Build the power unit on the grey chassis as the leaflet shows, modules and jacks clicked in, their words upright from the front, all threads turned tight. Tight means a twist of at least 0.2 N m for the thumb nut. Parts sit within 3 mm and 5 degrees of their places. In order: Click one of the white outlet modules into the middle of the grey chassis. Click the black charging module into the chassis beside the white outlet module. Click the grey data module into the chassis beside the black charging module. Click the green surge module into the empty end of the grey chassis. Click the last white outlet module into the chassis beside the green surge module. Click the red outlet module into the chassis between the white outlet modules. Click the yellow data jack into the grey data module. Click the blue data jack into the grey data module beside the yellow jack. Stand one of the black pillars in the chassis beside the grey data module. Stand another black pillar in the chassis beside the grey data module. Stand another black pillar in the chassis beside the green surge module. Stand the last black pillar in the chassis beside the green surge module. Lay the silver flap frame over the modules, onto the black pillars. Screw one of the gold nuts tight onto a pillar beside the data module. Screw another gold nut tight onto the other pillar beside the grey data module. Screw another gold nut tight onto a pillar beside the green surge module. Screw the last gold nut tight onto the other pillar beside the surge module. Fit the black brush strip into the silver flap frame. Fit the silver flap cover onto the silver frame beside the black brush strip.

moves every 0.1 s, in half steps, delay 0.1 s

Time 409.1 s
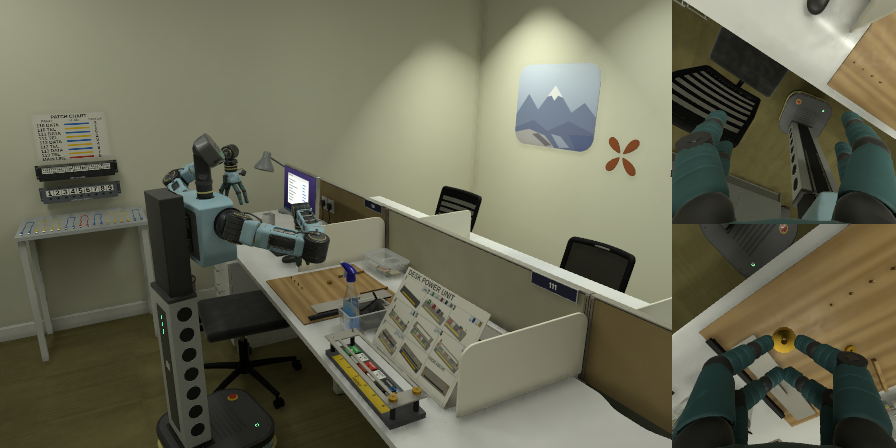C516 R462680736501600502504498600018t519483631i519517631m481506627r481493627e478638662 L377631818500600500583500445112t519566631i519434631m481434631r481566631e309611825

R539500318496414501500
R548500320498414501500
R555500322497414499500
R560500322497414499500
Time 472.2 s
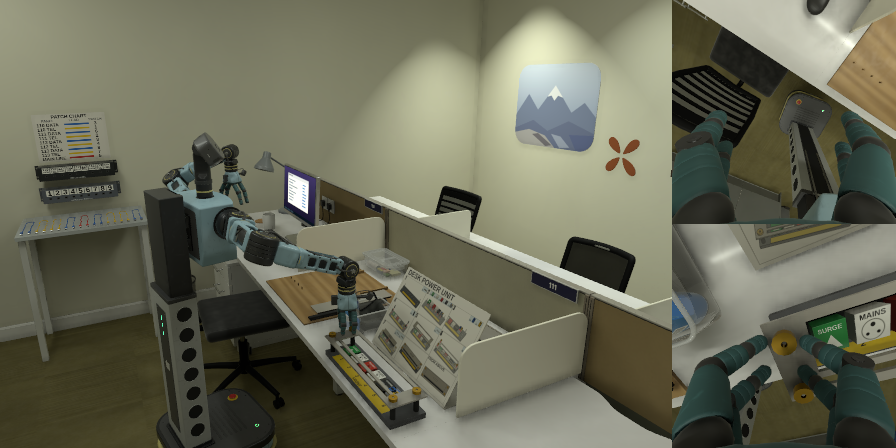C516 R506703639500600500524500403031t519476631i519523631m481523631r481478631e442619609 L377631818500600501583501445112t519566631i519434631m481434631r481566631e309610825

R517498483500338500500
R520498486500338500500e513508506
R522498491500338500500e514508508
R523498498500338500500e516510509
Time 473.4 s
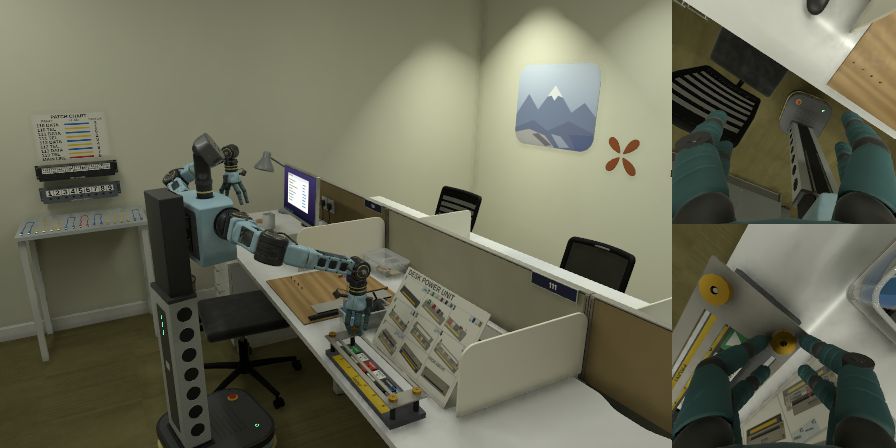C516 R515703639499600500531501595031t519476631i519523631m481523631r481477631e449621612 L377631818500600501583501445112t519566631i519434631m481434631r481566631e309611825

R492498524500340500500
R487498522500340500500e499504496
R482498520500340500500e496502495
R478498515500338500500e489502489
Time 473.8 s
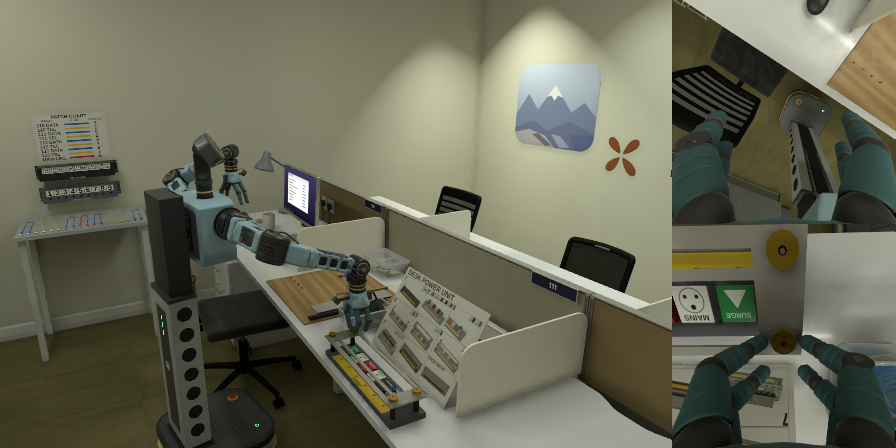C516 R514703643500600499448501585031t519476631i519523631m481523631r481477631e450621613 L377631818500600501583501445112t519566631i519434631m481434631r481566631e309611825

R474498510500338500500
R474500506500344500500
R475500503500364500500
R480498499500394500500
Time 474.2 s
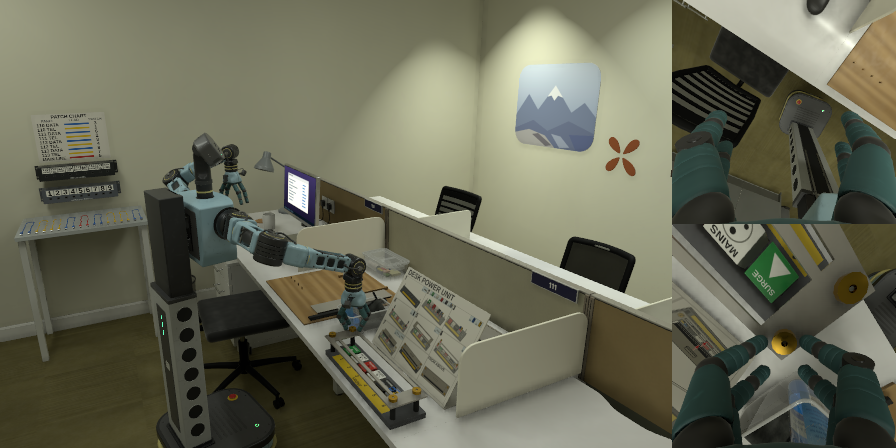C516 R511703645500600499401500516031t519476631i519523631m481523631r481477631e448621612 L377631818500600501583501445112t519566631i519434631m481434631r481566631e309611825

R487498499500432500500
hold
hold
hold
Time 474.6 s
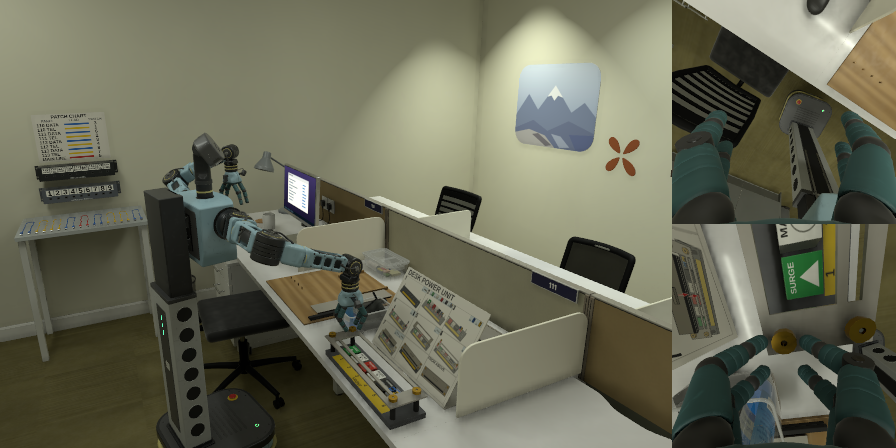C516 R509703645501600499405500469031t519476631i519523631m481523631r481477631e446620611 L377631818500600501583501445112t519566631i519434631m481434631r481566631e309611825

hold
hold
R500498500500502500500t500505500i500495500m500495500r500504500
R500498500500506500500
R500498500500514500500t500505500i500495500m500495500r500504500
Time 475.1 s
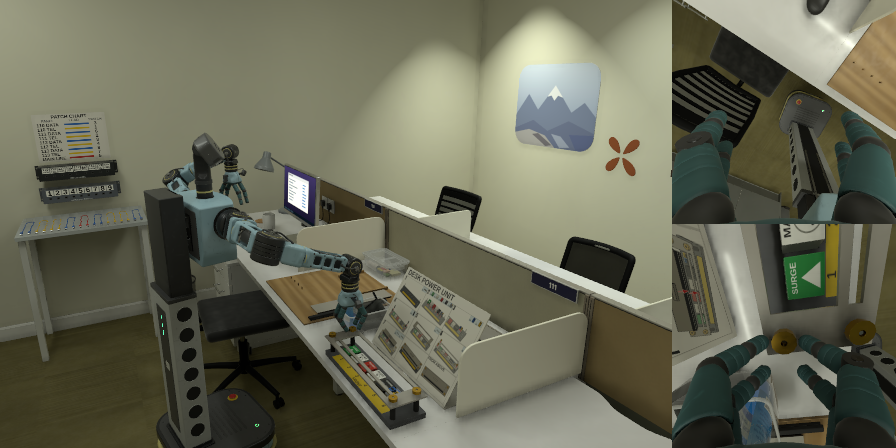C516 R509703645500600499405500468027t519479631i519521631m481521631r481478631e446620611 L377631818500600501583501445112t519566631i519434631m481434631r481566631e309611825

R503498501500524500500t500505500i500500501m500495500r500504500
R504500500500544500500t500501500i500501500m500496500r500504500
R509500501500568500500r500504500
R514500499500602500500t500505498i500492497m500495498r500505498
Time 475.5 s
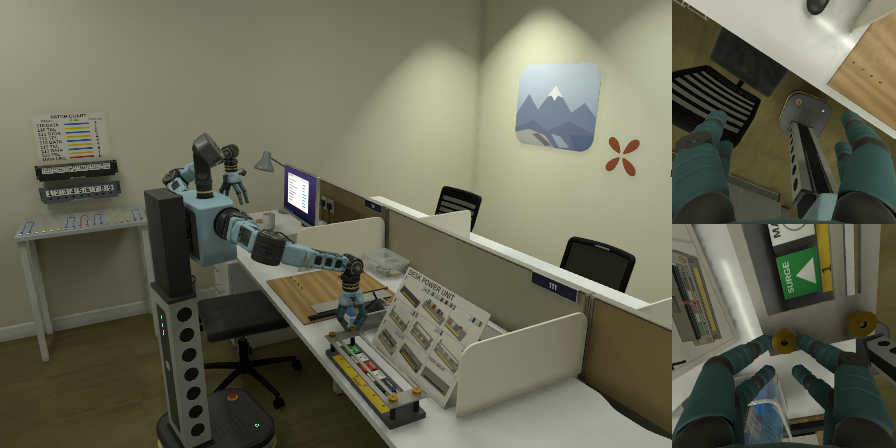C516 R510703645500600499402500482023t519481631i519521632m481516631r481483631e447620611 L377631818500600501583500445112t519566631i519434631m481434631r481566631e309611825

R520498496500630500500t500509497i500486496m500489496r500510497
R521498492500648500500t500512496i500480493m500484493r500515494
R519498488500658500500t500512496e510506505
R517498483499660498500t500513496i500481493m500491496e508506503
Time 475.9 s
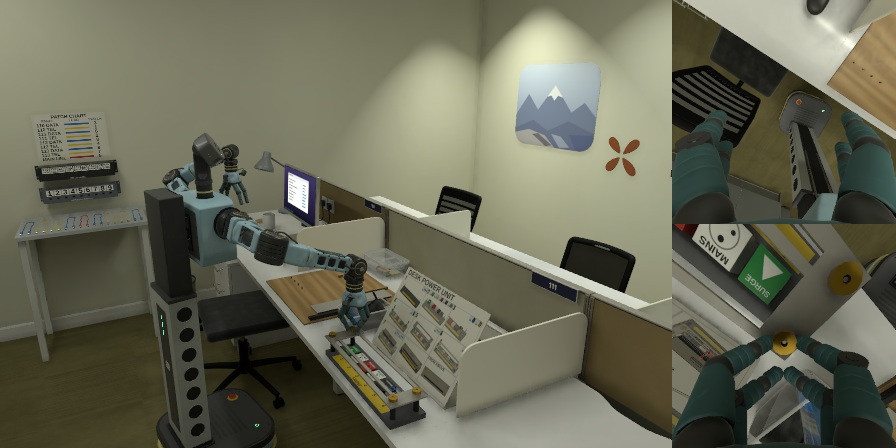C516 R513703644499600499412500547018t519483631i519518631m481506627r481493628e449620612 L377631818500600501583500445112t519566631i519434631m481434631r481566631e309611825

R514498480499662498500m500493497e504506500
R508498476500662500500e499502498
R503498475500662500500t500512495e497500497
R497498475500662500500e492498495
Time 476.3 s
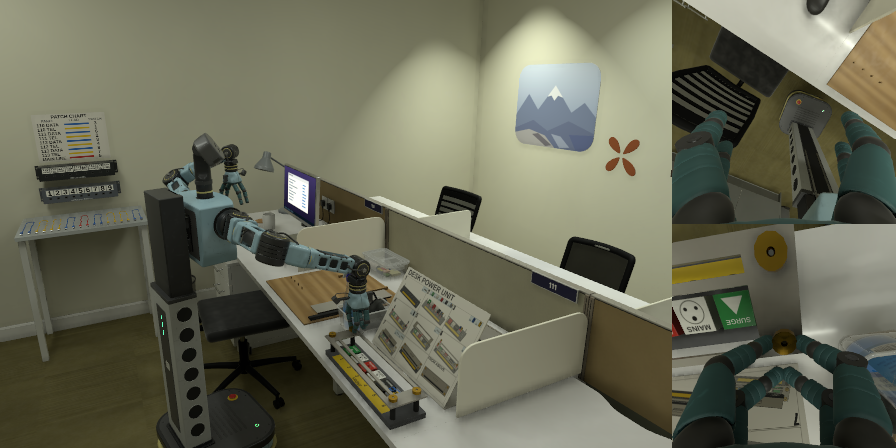C516 R515703641499600500479500598018t518483631i519518631m481505627r481493628e449621613 L377631818500600501583500445112t519566631i519434631m481434631r481566631e309611825

R492498475500662500500e491498493
R487498477500662500500e486498491
R484498481500662500500
R479498485500662500500
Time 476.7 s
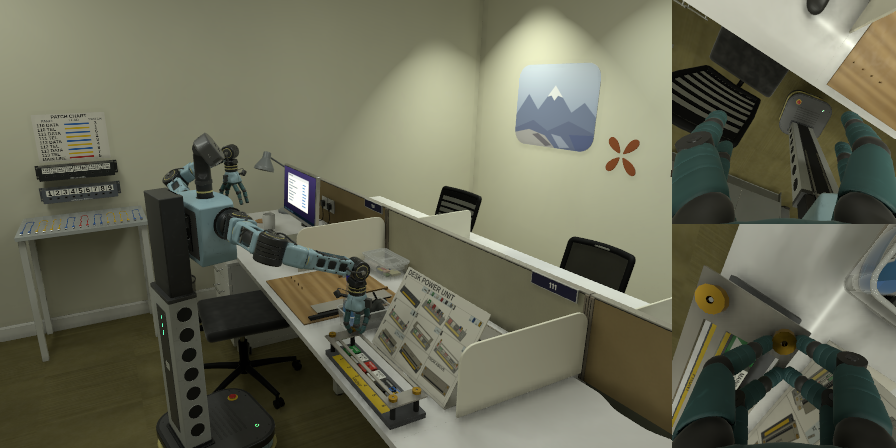C516 R514703637499600500561500579018t518483631i519518631m481505627r481493628e448621612 L377631818500600501583501445112t519566631i519434631m481434631r481566631e309611825

R477498490500662500500
R474498495500662500500
R474498499500662500500
R474498504500662500500e483500489
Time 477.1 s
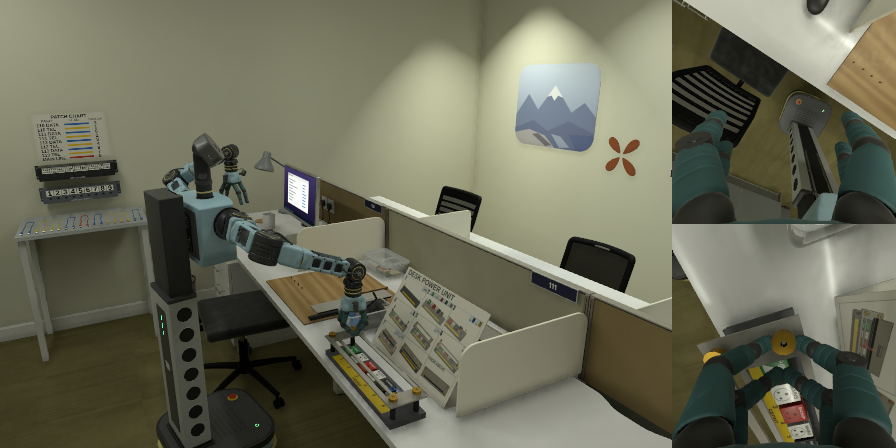C516 R511703636500600501600500505018t518483631i519517631m481505627r481493628e445620610 L377631818500600501583501445112t519566631i519434631m481434631r481566631e309611825

R476498509500662500500
R478498515500662500500
R482500520500662500500
R487500522500662500500
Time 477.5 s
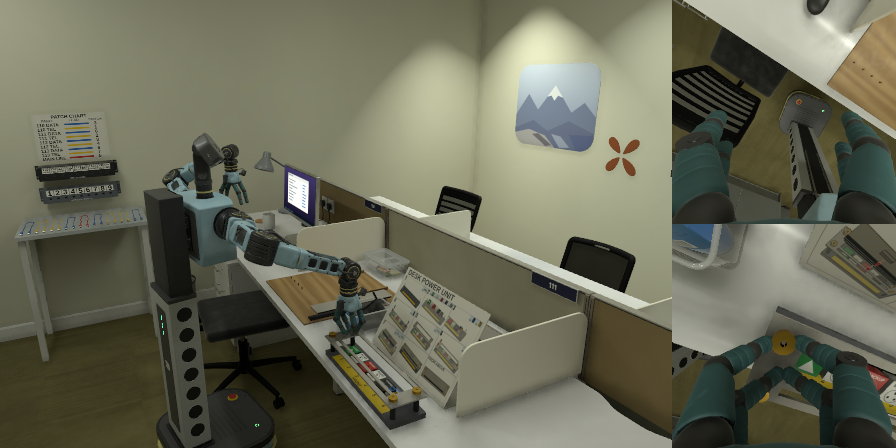C516 R507703637500600500569500427018t518483631i519517631m481505627r481493628e442619609 L377631818500600501583501445112t519566631i519434631m481434631r481566631e309611825

R492498524502662499500
R497498525502662499500e505502502
R501500525502658499500e508506503
R504500522500636500500e510508505
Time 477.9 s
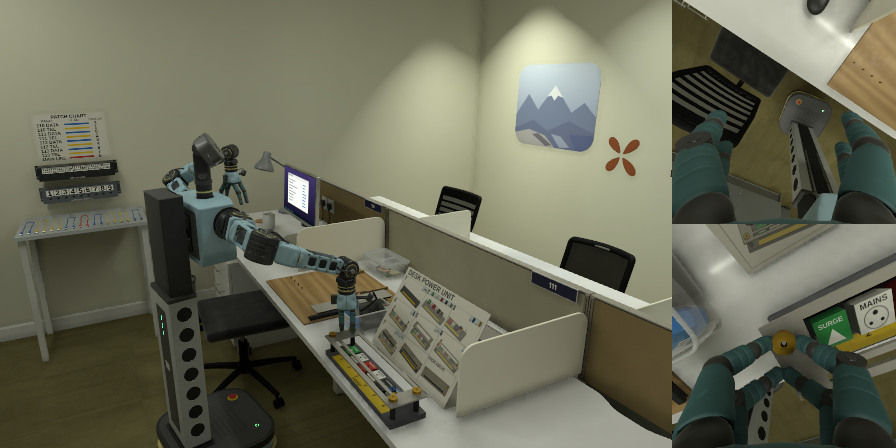C516 R506703641501600500489500401018t518483631i519517631m481505627r481493628e442618609 L377631818500600501583500445112t519566631i519434631m481434631r481566631e309611825

R506498515500606500500
R504498509500568500500
hold
hold
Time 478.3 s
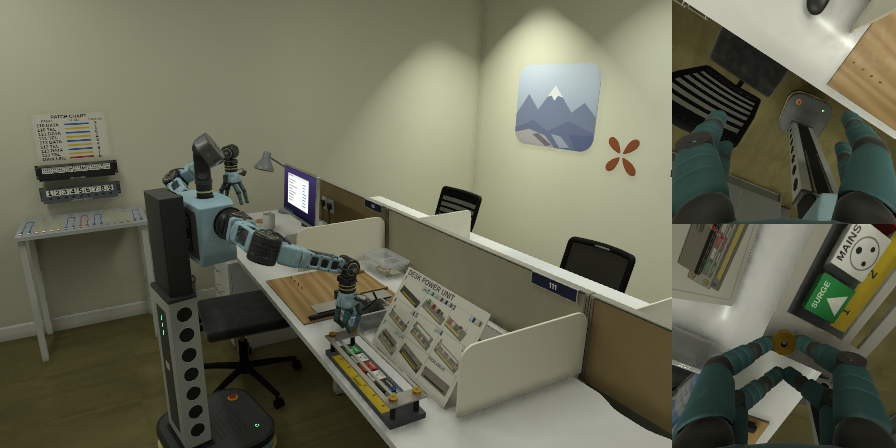C516 R507703643500600500438500421018t518483631i519517631m481505627r481493628e444619610 L377631818500600501583501445112t519566631i519434631m481434631r481566631e309611825

hold
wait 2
R497498499500498500500t500509497i499486495m500495498r500505498
R497498499500494500500t500503499i500495498m500498499r500502499
R497498499500486500500t500499500i500501500m500501500r500499500
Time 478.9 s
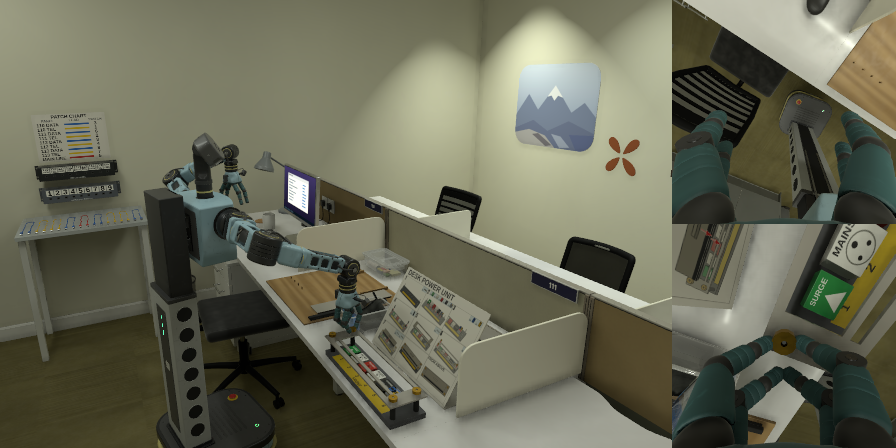C516 R507703643500600500436500424018t518483631i519518631m481505627r481493628e444619610 L377631818500600501583501445112t519566631i519434631m481434631r481566631e309611825

R497498497500476500500t500497500i500503500m500503500r500497500
R495500493500456500500t500495500i500505500m500505500r500495500
R493500488500432500500t500493500i500506500m500513502r500489502
R493500483500400500500t500496500i500504500m500513503r500488503
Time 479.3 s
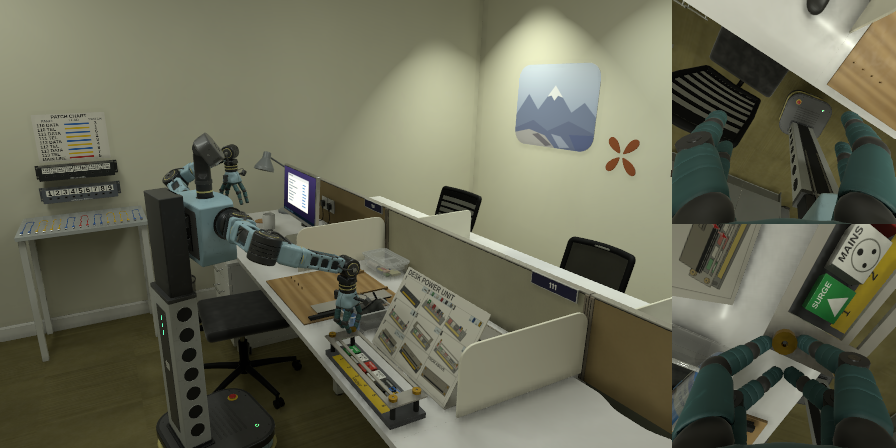C516 R507703643500600500444500417025t518480631i519521631m481508628r481490628e444619610 L377631818500600501583501445112t519566631i519434631m481434631r481566631e309611825

R494498479500372500500i500501500m500512503
R497498475502354499500r500494502e489500494
R501498476502346499500m500504501r500496501e492500497
R506498476500344500500e494506496
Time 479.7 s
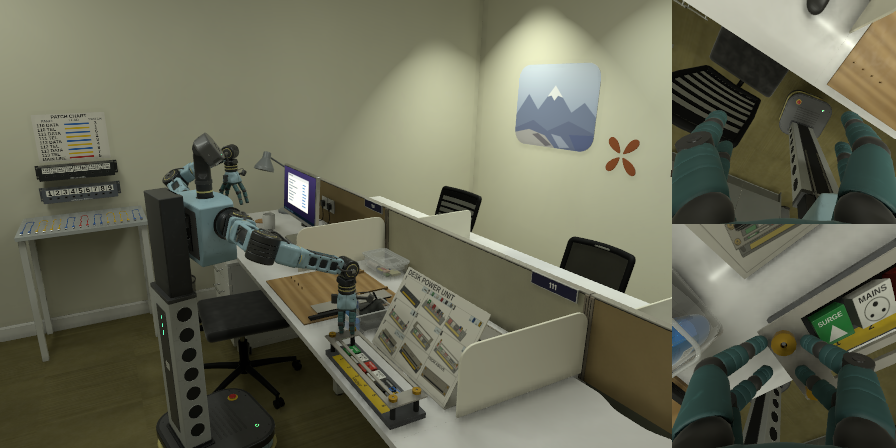C516 R506703640500600500501500400032t518476631i519524631m481521631r481479631e443618609 L377631818500600501583501445112t519566631i519434631m481434631r481566631e309611825

R511498479499344498500m500502500
R514498482499342498500
R518500485500342500500m500501500
R520500490500342500500
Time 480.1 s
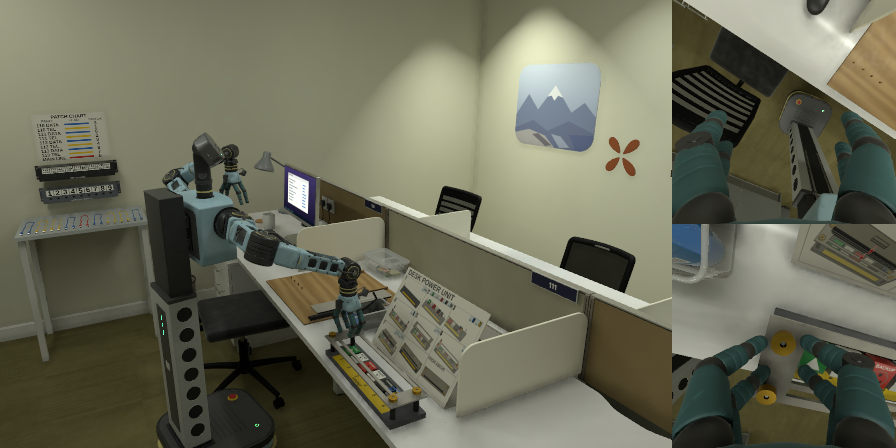C516 R507703637500600501575500434032t518476631i519524631m481523631r481477631e442619609 L377631818500600501583501445112t519566631i519434631m481434631r481566631e309610825

R522500496500342500500
R522498502500342500500
R524498506500342500500
R521498511500342500500
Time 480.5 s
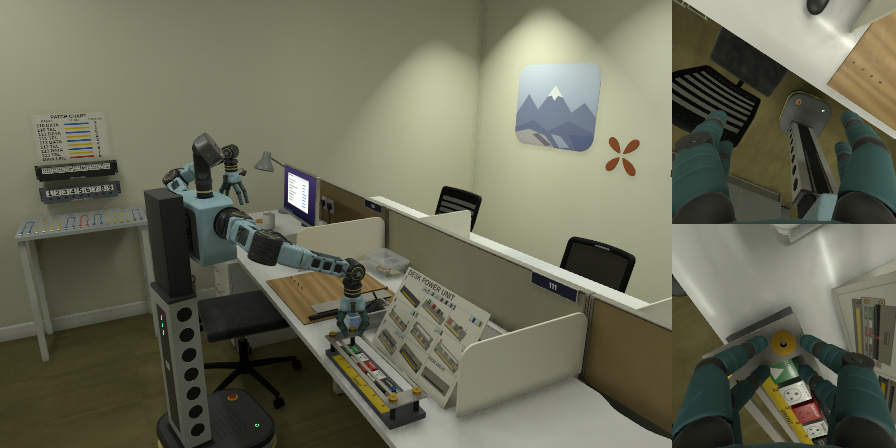C516 R511703636499600501599501512032t518476631i519524631m481524631r481477631e445619610 L377631818500600501583501445112t519566631i519434631m481434631r481566631e309611825

R518498514500342500500e519510510
R514498518499342498500e516510509
R509498522499342498500e511508506
R505498524499344498500e509504507
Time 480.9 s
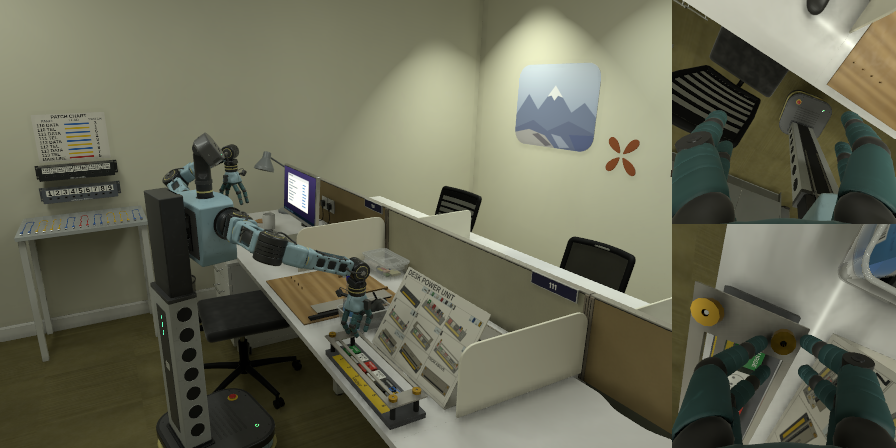C516 R514703638499600500557501582032t518476631i519524631m481524631r481477631e448621612 L377631818500600501583500445112t519566631i519434631m481434631r481566631e309611825

R499500524500344500500e508504505
R494498524500344500500e507502502
R490498523500342500500e500502500
R485498521500342500500
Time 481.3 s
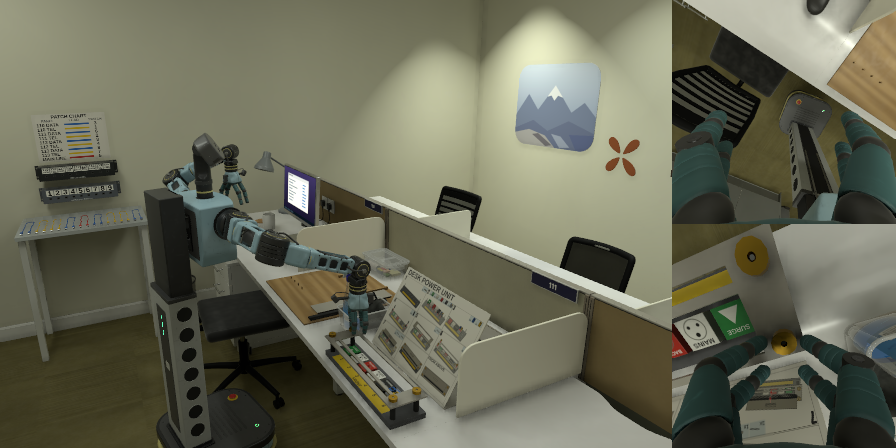C516 R515703641500600499477500597032t518476631i519524631m481524631r481477631e449621613 L377631818500600501583500445112t519566631i519434631m481434631r481566631e309611825

R481498516500342500500
R477498513500342500500
R476498509500346500500
R476500505500368500500
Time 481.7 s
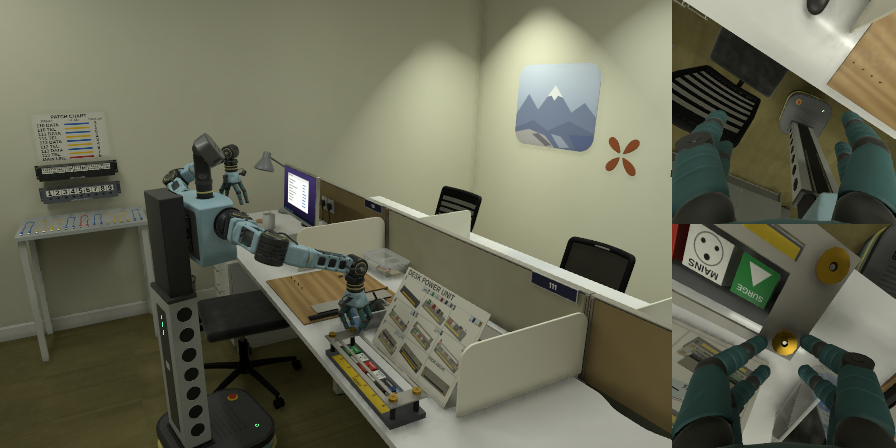C516 R513703644500600499412500547032t518476631i519524631m481524631r481477631e449621612 L377631818500600501583501445112t519566631i519434631m481434631r481566631e309611825

R482500503500396500500
R487500499500434500500
R493498498500464500500
hold
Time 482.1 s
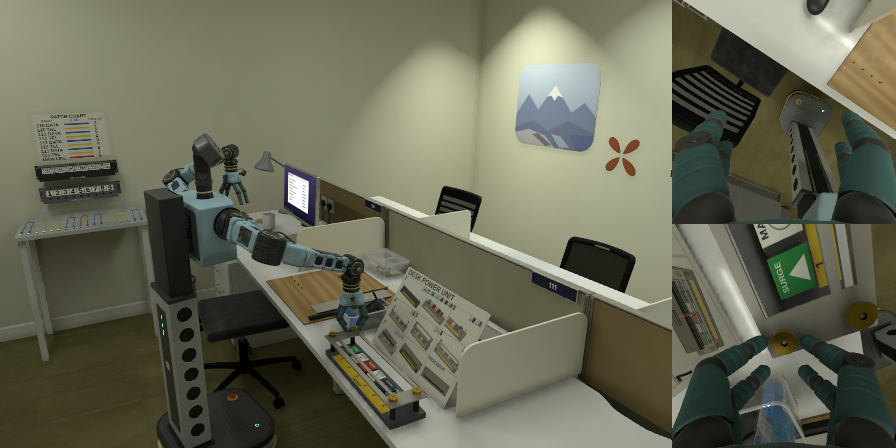C516 R510703645500600499401500486032t518476631i519524631m481524631r481477631e447620611 L377631818500600501583501445112t519566631i519434631m481434631r481566631e309611825

hold
hold
hold
R498500501500502500500t500505500i500494500m500495500r500505500
R498500501500506500500t500510500
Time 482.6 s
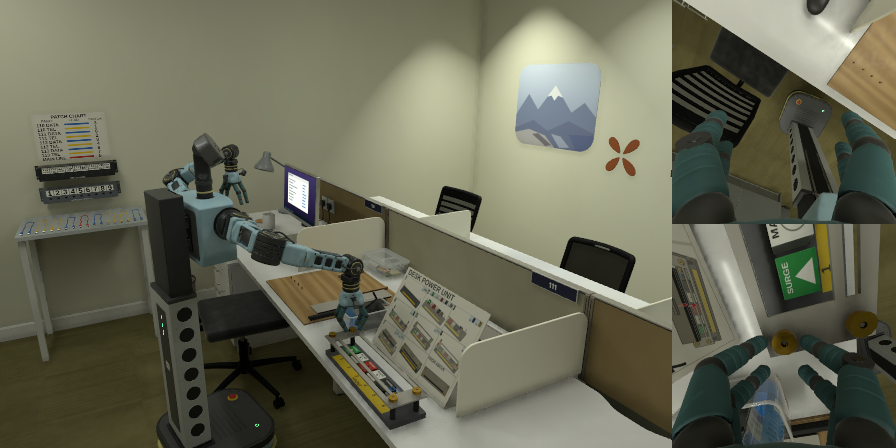C516 R510703645500600499402500480032t518476631i519524631m481524631r481477631e447620611 L377631818500600501583501445112t519566631i519434631m481434631r481566631e309611825

R500500500500514500500t500504500r500505500
R502498499500524500500t500505500i500494500m500495500r500505500
R506498500500546500500t500499500i500499500m500496500r500504500
R510498498500568500500t500503499i500496498m500497499r500503499
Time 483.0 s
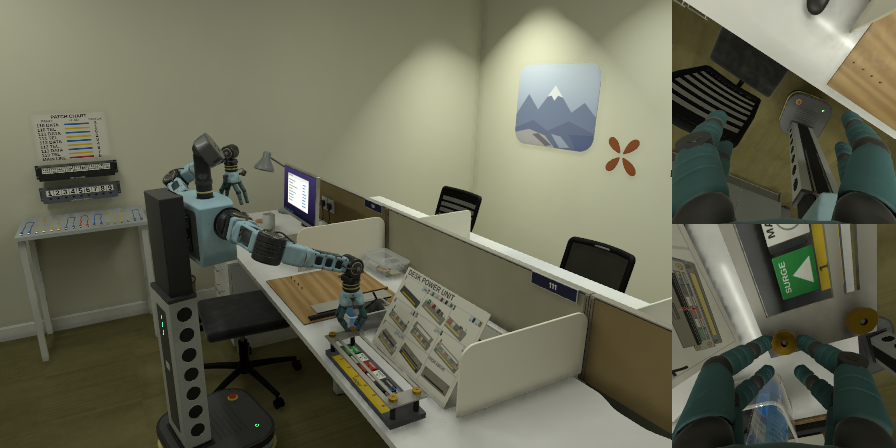C516 R510703645500600499401500486021t518482631i519519632m481518631r481482631e447620611 L377631818500600501583500445112t519566631i519434631m481434631r481566631e309611825

R514498497500600500500t500507498i500489496m500492497r500509497
R518498495500628500500t500512496i500482493m500486494r500515494e510508505
R520498490499646498500t500512495i500481492m500486494r500514493e510508505
R518498486499654498500t500513495i500480492m500489495r500511495e510508505
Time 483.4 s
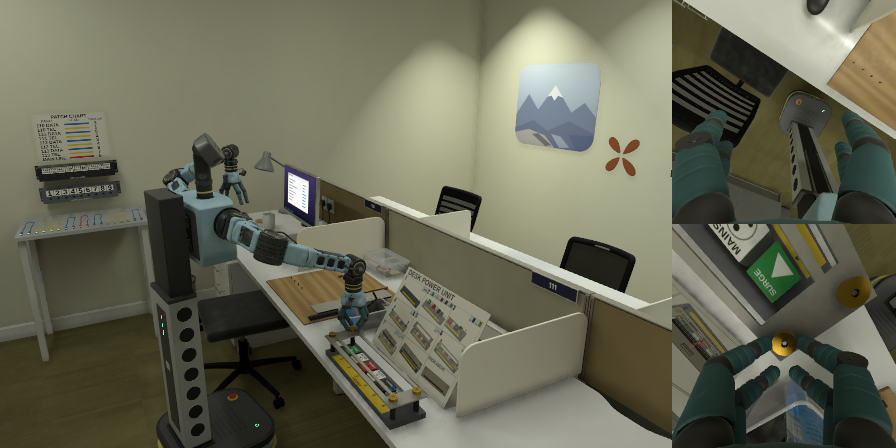C516 R512703644500600499405500530019t518483631i519518631m481511628r481490629e449620612 L377631818500600501583500445112t519566631i519434631m481434631r481566631e309611825

R514498482499656498500m500493497r500507497e505502502
R511498479500658500500e503500501
R506498476500658500500e499500498
R501498476500658500500e495500498
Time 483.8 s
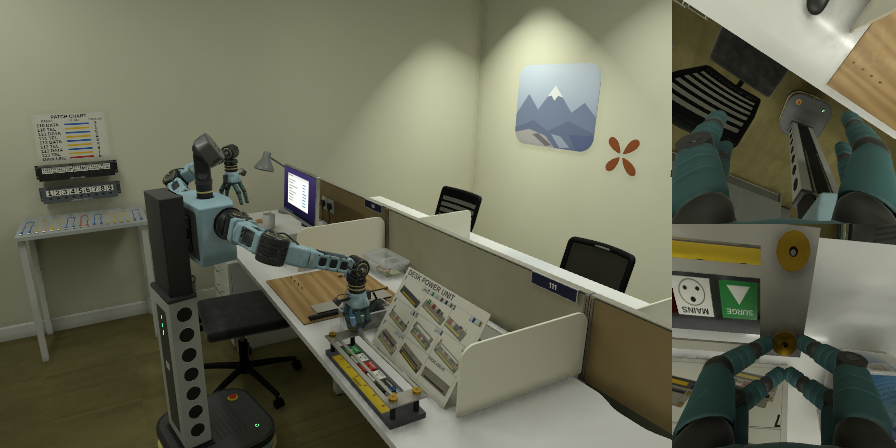C516 R515703642500600499458500591018t518484630i519518631m481507627r481494627e449621613 L377631818500600501583501445112t519566631i519434631m481434631r481566631e309611825

R497498475500658500500e491498493
R491498478500658500500e488498492
R488498479500658500500e484496491
R482498481500658500500e483494489
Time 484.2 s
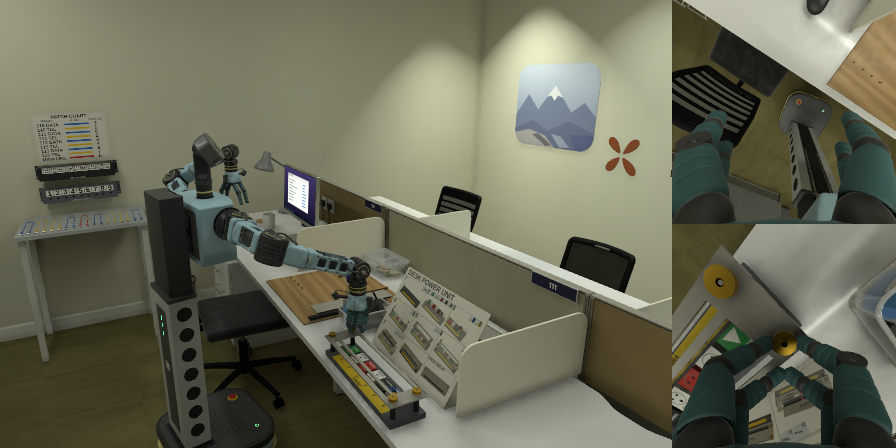C516 R514704638499600500540500592018t518484631i519518631m481507627r481495627e448621612 L377631818500600501583500445112t519566631i519434631m481434631r481566631e309611825

R480498486500658500500e480494488
R477498490500658500500e478494487
R474498495500658500500
R474498499500658500500
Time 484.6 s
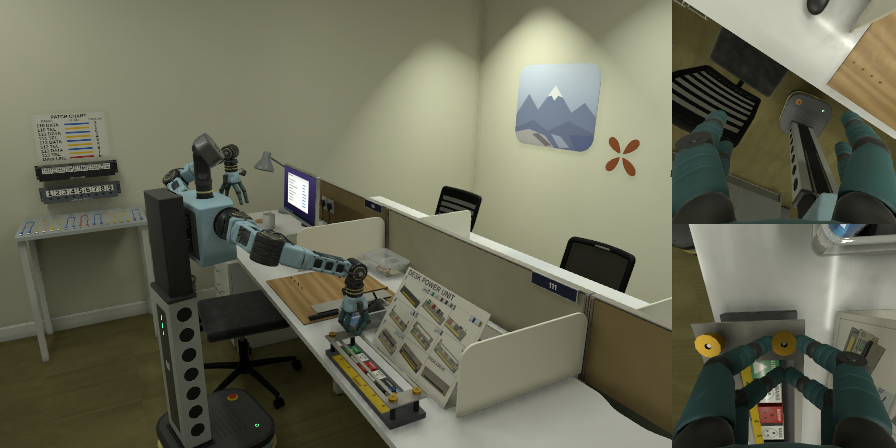C516 R512704636499600500595501531018t518483631i519518631m481507627r481495627e446620611 L377631818500600501583501445112t519566631i519434631m481434631r481566631e309611825

R476498505500658500500
R476498509500658500500
R480498514500658500500
R483498517500658500500e492502495
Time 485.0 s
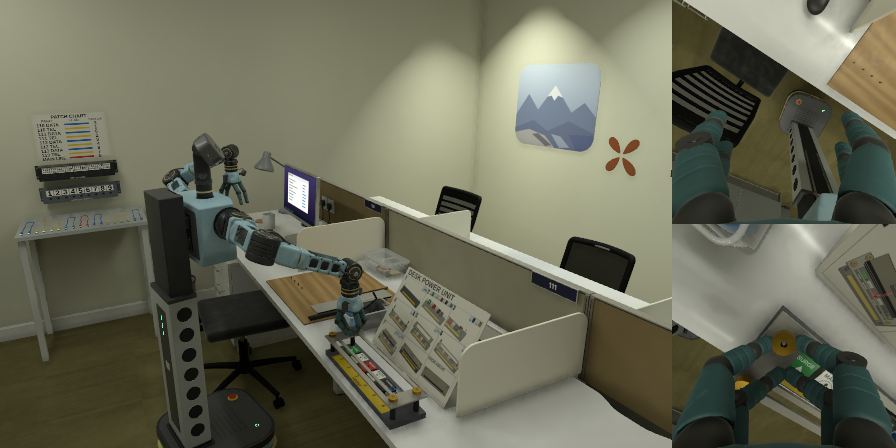C516 R508704636500600500586500449018t518483631i519517631m481507627r481495627e443619609 L377631818500600501583501445112t519566631i519434631m481434631r481566631e309611825

R486500520500658500500
R492500523500658500500
R496500523502658499500
R500500523502656499500
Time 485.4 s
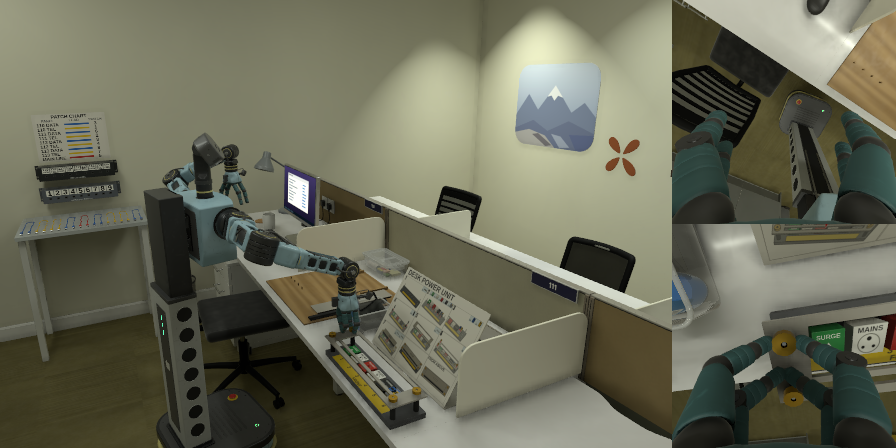C516 R506704639500600500520500402018t518483631i519518631m481507627r481495627e442619609 L377631818500600501583500445112t519566631i519434631m481434631r481566631e309611825

R504500520502634499500
R504500516500606500500
R504500509500568500500
hold
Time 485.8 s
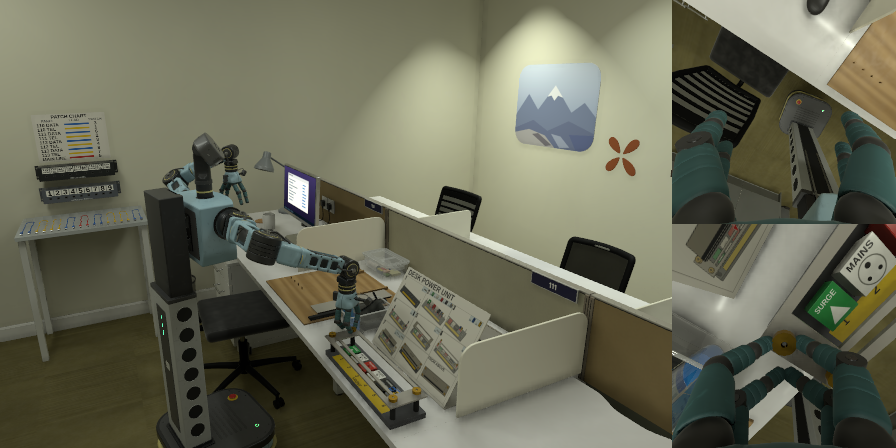C516 R507704643501600500447500415018t518483631i519518631m481507627r481495627e444619610 L377631818500600501583501445112t519566631i519434631m481434631r481566631e309611825

hold
hold
hold
hold
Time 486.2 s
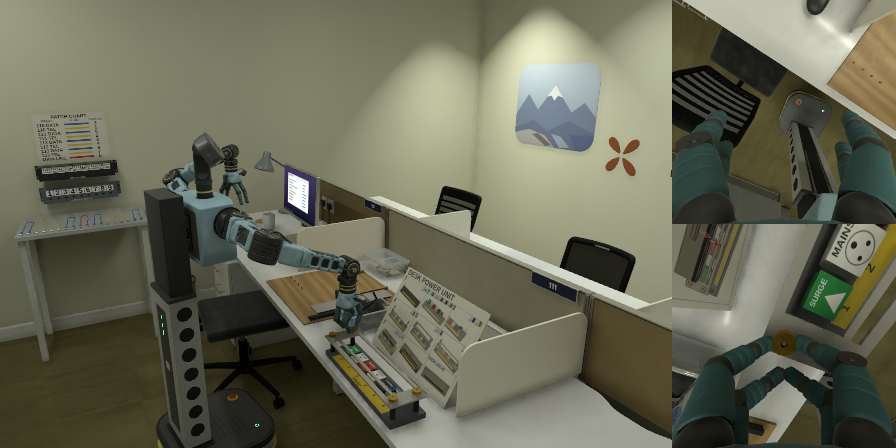C516 R507704643501600499435500424018t518483631i519518631m481507627r481495627e445619610 L377631818500600501583500445112t519566631i519434631m481434631r481566631e309611825

R496498500502498499500t501510497i499485495m500495498r500505498
R496498500502494499500t500503499i500495498m500498499r500502499
R495498498500488500500t500499500i500501500m500501500r500499500
R494500496500476500500t500497500i500503500m500503500r500497500
R493500494500456500500t500495500i500505500m500505500r500495500
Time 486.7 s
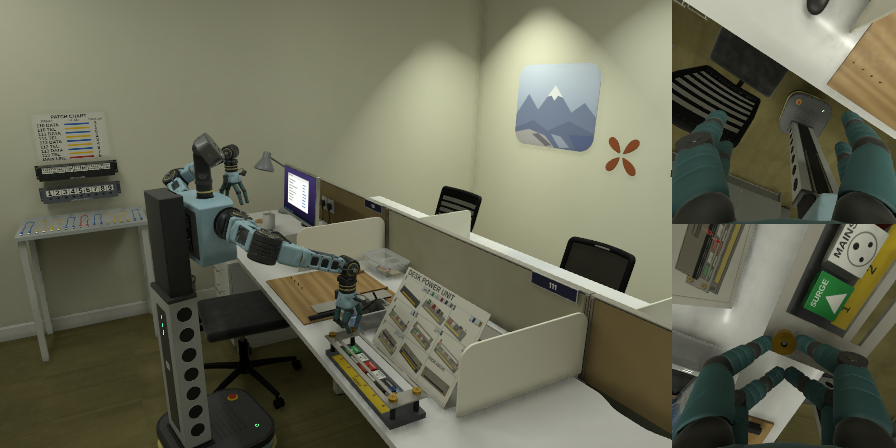C516 R507704643501600500438500422021t518482631i519519631m481508627r481493628e444619610 L377631818500600501583501445112t519566631i519434631m481434631r481566631e309611825

R494500490500430500500t500494500i500507500m500511502r500488502e492504495
R493498483500400500500t500495500i500507500m500512503r500487503e489504494
R496498478500372500500i500506500m500510503r500489503e487500494
R497498475500354500500t500501500i500503500m500507502r500493502e489502494
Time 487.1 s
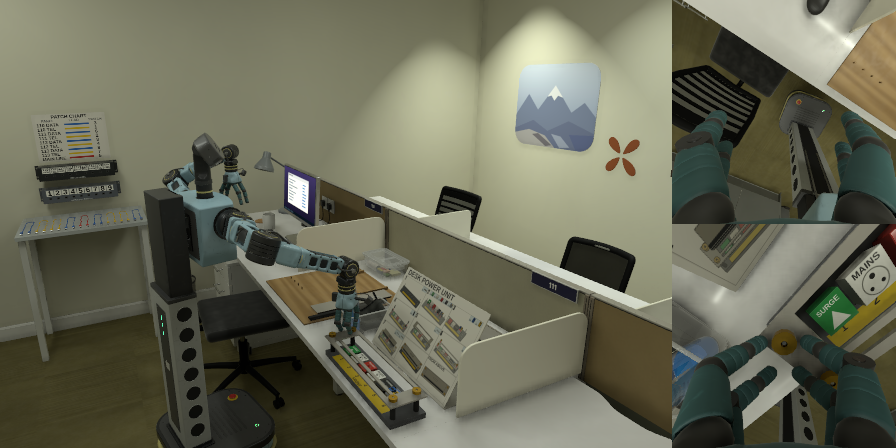C516 R506704642500600500471500404033t518475631i519525631m481518629r481483630e443619609 L377631818500600501583500445112t519566631i519434631m481434631r481566631e309611825

R501500474500344500500t500501500i500499500r500496501
R506498476500342500500i500497500
R511500479500342500500r500498500
R516500481500342500500
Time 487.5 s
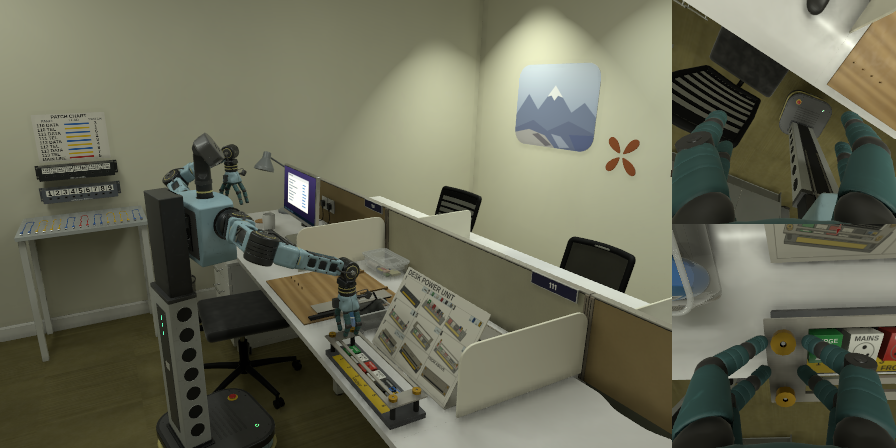C516 R506704638500600500550500414033t518476631i519525631m481523631r481478631e442619609 L377631818500600501583500445112t519566631i519434631m481434631r481566631e309611825

R520500486500340500500
R522498489500340500500
R522498496500340500500
R524500501500340500500
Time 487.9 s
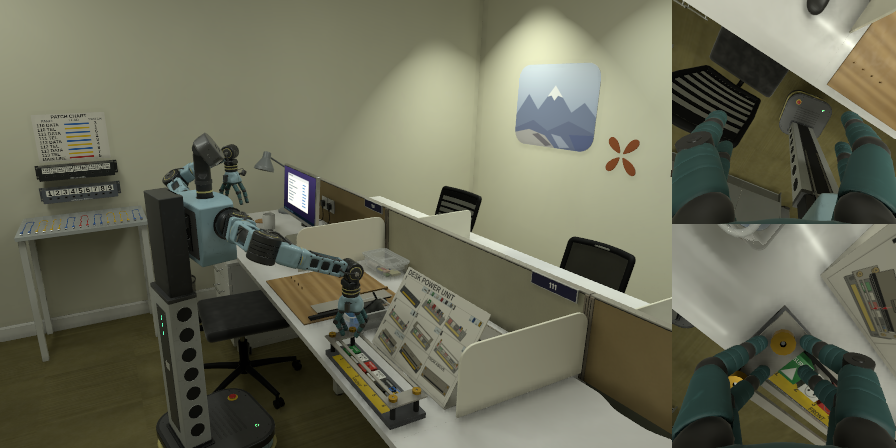C516 R510704636500600501598501481032t518476631i519524631m481523631r481476631e444619610 L377631818500600501583500445112t519566631i519434631m481434631r481566631e309611825

R522500507500340500500e521510509
R520498512500340500500e519512510
R517498515500342500500e517512511
R514498518499342498500
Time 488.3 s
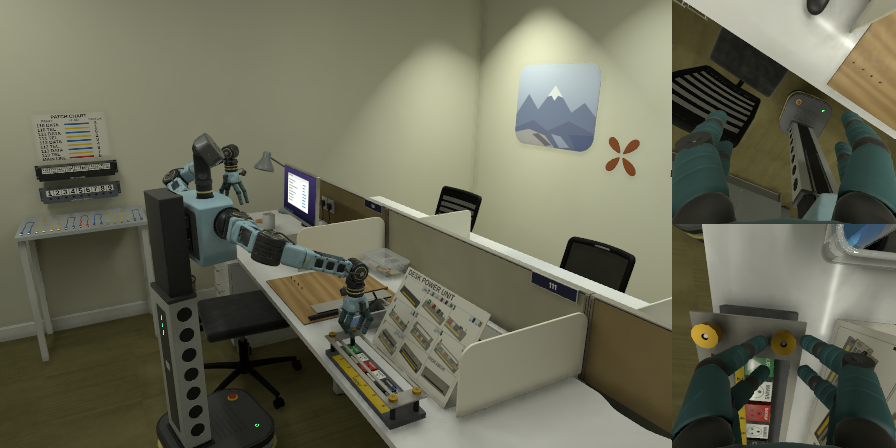C516 R513704637499600500579501562032t518476631i519524631m481523631r481476631e447620611 L377631818500600501583500445112t519566631i519434631m481434631r481566631e309611825

R511498522499342498500
R503500525499340498500
R499500526500340500500
R492500524500340500500
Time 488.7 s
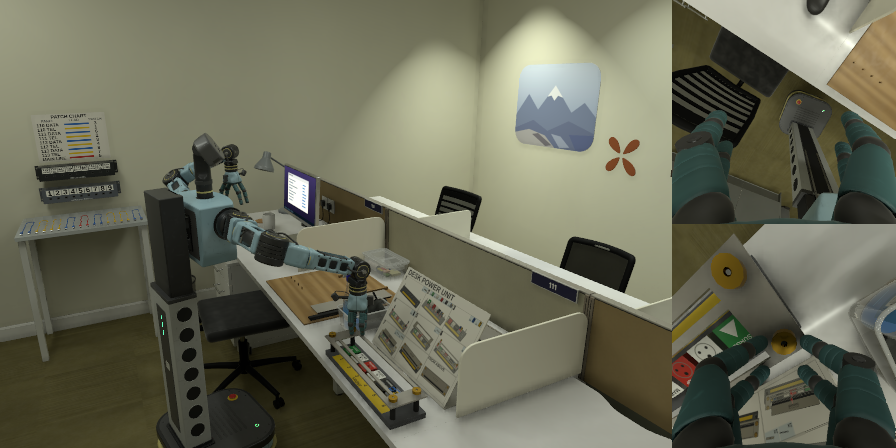C516 R515704640500600500506501600032t518476631i519524631m481523631r481476631e449621613 L377631818500600501583500445112t519566631i519434631m481434631r481566631e309611825

R490498523500342500500
R484498519500342500500
R481498516500342500500
R476498511500340500500e487500490
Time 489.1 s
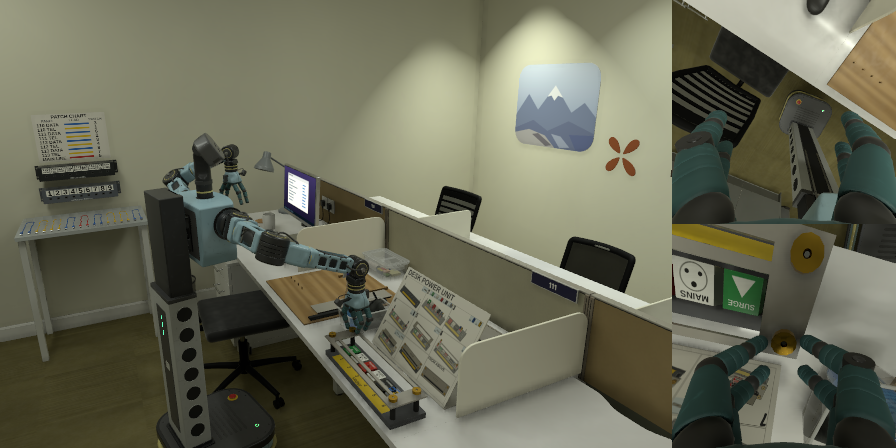C516 R514704644500600499429500570032t518476631i519524631m481523631r481476631e449621613 L377631818500600501583501445112t519566631i519434631m481434631r481566631e309611825

R476498509500344500500e487502488
R478500504500366500500
R481500501500394500500
R487500499500434500500
